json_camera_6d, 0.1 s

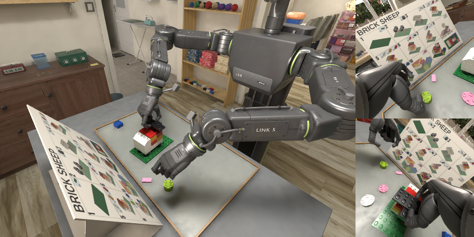R -94 23 685, 13 79 60, -62 53 -57, 17, tips 14 18 91, 14 58 91, 5 38 53, -9 36 47, -18 35 43. L -28 147 526, -16 63 76, 86 -30 43, 27, tips 13 -12 91, 13 -67 92, 6 -36 62, -9 -34 55, -18 -32 50. Base. Camera 535, 1 -81 -59
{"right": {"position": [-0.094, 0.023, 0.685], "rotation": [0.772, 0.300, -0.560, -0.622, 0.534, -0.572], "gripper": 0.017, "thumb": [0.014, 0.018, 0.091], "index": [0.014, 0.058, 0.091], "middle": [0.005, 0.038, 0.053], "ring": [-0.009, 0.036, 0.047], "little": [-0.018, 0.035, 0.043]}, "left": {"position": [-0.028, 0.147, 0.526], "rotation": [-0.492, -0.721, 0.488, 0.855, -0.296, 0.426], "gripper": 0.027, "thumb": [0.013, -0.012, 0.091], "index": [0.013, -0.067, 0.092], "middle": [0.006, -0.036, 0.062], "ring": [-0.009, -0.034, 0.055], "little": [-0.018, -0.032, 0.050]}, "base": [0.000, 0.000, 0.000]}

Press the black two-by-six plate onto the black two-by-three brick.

{"right": {"position": [-0.094, 0.025, 0.687], "rotation": [0.772, 0.299, -0.561, -0.623, 0.534, -0.572], "gripper": 0.002, "thumb": [0.015, 0.022, 0.089], "index": [0.015, 0.051, 0.089], "middle": [0.005, 0.038, 0.053], "ring": [-0.009, 0.036, 0.047], "little": [-0.018, 0.035, 0.043]}, "left": {"position": [-0.028, 0.147, 0.526], "rotation": [-0.492, -0.721, 0.488, 0.855, -0.296, 0.425], "gripper": 0.027, "thumb": [0.013, -0.012, 0.091], "index": [0.013, -0.067, 0.091], "middle": [0.006, -0.036, 0.062], "ring": [-0.009, -0.034, 0.055], "little": [-0.018, -0.032, 0.049]}, "base": [0.000, 0.000, 0.000]}
